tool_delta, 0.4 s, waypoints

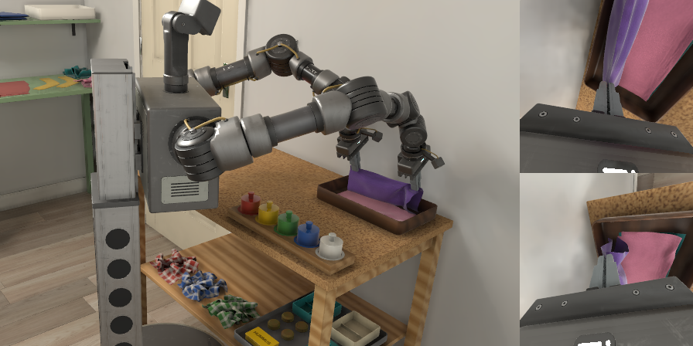R 498 583 1457, 28 91 32, -60 43 -68, 2. L 343 584 1594, 29 91 31, -60 42 -68, 2. Base. Camera 687, 2 36 93, 100 -6 0

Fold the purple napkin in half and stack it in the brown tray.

R500509501500500500503 L499506502500500500499 B500500499
